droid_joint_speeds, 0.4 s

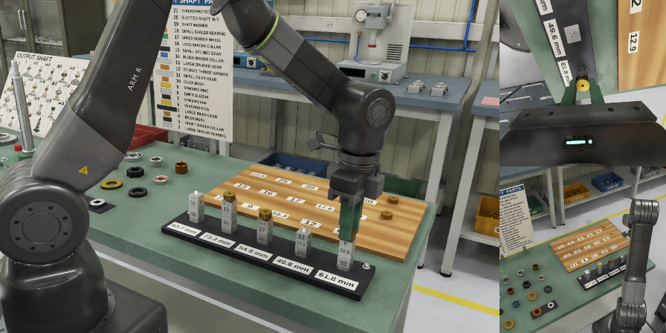R joints 36 38 88 0 55 -119, 417 -340 84, -1 0 -100, 99 -12 -1, 23. Torso joints 381. Base. Camera -263 -513 468, 81 45 -37, 50 -87 2

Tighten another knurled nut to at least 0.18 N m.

[0.00, 0.00, 0.00, 0.00, -0.01, 2.10, 1.00, 0.000, 0.000, 0.000, 0.000]
